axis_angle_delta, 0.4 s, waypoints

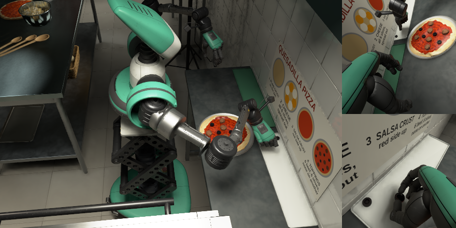R 558 -191 42, 40 13 -91, 30 -95 -1, 7, tips 17 30 106, 18 61 108, 7 43 70, -10 41 62, -21 40 56. L 330 190 236, 1 1 -100, -59 81 0, 62, tips 15 -8 124, 24 -85 125, 6 -86 125, -9 -40 66, -21 -39 59. Base. Camera 32 -1015 1162, 6 68 -73, 100 -9 -1

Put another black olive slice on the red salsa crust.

right position: -6.9 7.7 -0.2; rotation: -0.10 0.17 0.98 13.1; gripper: 0.6; thumb: 0.0 0.0 0.0; index: 0.0 -0.1 -0.1; middle: 0.0 0.0 0.1; ring: 0.0 0.0 0.0; little: 0.0 0.0 0.1
left position: 0.0 0.0 0.0; gripper: 6.2; thumb: 0.0 0.0 0.0; index: 0.0 0.0 0.0; ring: 0.0 0.0 0.0; little: 0.1 0.0 0.0
base: 0.0 0.0 0.0
